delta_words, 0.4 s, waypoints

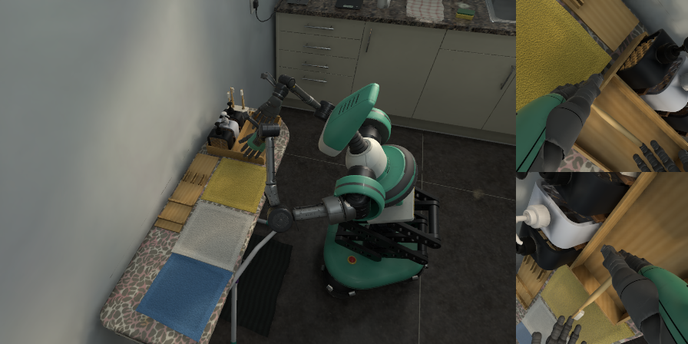R -37 989 1138, -39 6 -92, -36 91 21, 30, tips 56 104 74, 27 144 97, 5 154 102, -18 145 97, -40 123 85. L -49 983 1043, 13 46 88, 62 -73 29, 29, tips 55 -104 75, 26 -140 101, 4 -154 101, -18 -145 97, -40 -123 85. Base. Camera 1903, -4 76 65, 100 5 0

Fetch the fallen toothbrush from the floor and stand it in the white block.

R left 5 down 17 away 2 tipnear 6 ccw 1 tipright 1 close 15t500500500i500500501m500487512l500500500 L right 2 down 9 away 8 cw 1 close 15t500500501i500497496m502514513r500500500l500500500
